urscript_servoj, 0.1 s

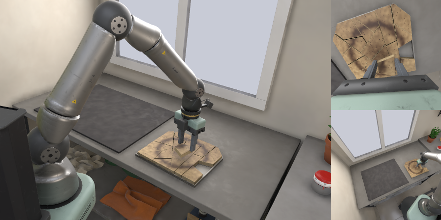R joints 50 25 2 111 -1 45 -12, 352 -353 78, 0 0 -100, -58 -82 0, 50. Torso joints 532. Base. Camera -553 -440 685, 87 17 -46, 22 -97 6
servoj([0.8759, 0.4313, 0.0351, 1.9343, -0.0227, 0.7798, -0.2151])
rq_move(139)
set_torso([0.532])
set_base([0.000, 0.000, 0.0000])

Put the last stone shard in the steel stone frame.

servoj([0.9587, 0.4953, 0.0449, 1.8394, -0.0316, 0.8115, -0.3849])
rq_move(163)
set_base([0.000, 0.000, -0.0001])
